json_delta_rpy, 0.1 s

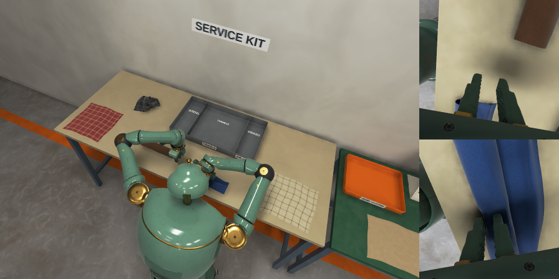R 412 1 29, 0 -1 -100, 100 -3 0, 13. L 455 207 89, 1 1 -100, 100 -4 1, 22. Base. Camera -241 -193 1287, 59 18 -78, 37 -93 7

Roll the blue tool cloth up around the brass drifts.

{"right": {"position": {"x": 2.7, "y": 0.1, "z": -0.4}}}
